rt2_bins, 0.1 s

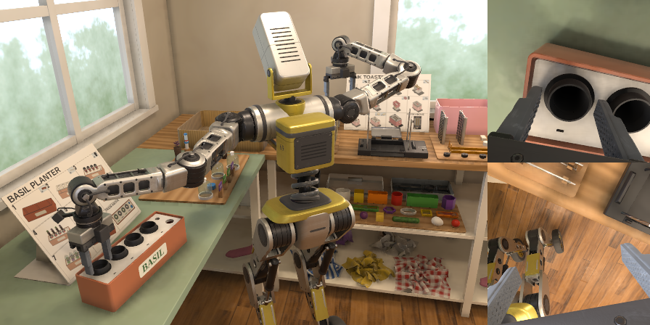R 281 -350 1116, 0 0 -100, 0 -100 0, 110. L -238 697 926, 0 0 -100, 70 -72 0, 58. Base. Camera -1264 641 1583, 87 -31 -39, -35 -93 -6

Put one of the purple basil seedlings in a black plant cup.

0 128 128 128 128 128 128 0 140 129 133 128 128 128 120 128 128 128
